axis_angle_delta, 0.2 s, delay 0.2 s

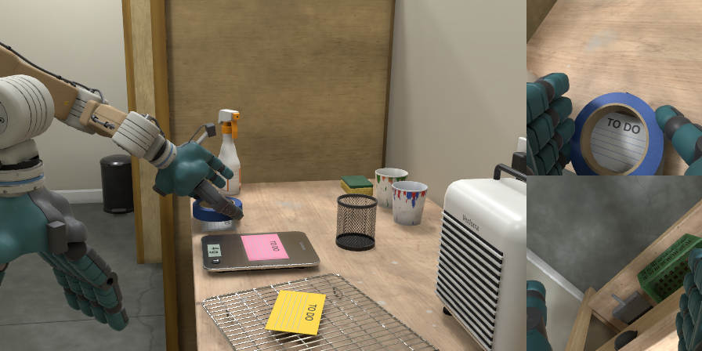R 610 37 97, -1 0 -100, 0 100 0, 156, tips 0 -96 181, 43 93 184, 14 93 184, -14 93 184, -43 93 184. L 367 659 60, 20 74 -64, 87 -43 -23, 95, tips 0 61 180, 43 -60 184, 14 -60 184, -14 -60 184, -43 -60 184. Camera 1202 -290 463, -58 77 -27, 80 60 0

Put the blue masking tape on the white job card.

right position: 0.0 0.0 0.0
left position: -0.3 -0.2 -1.6; rotation: -0.25 0.83 0.49 0.6; gripper: 8.0; thumb: 0.0 -2.2 -0.1; index: 0.0 1.1 0.0; middle: 0.0 1.1 0.0; ring: 0.0 1.1 0.0; little: 0.0 1.1 0.0
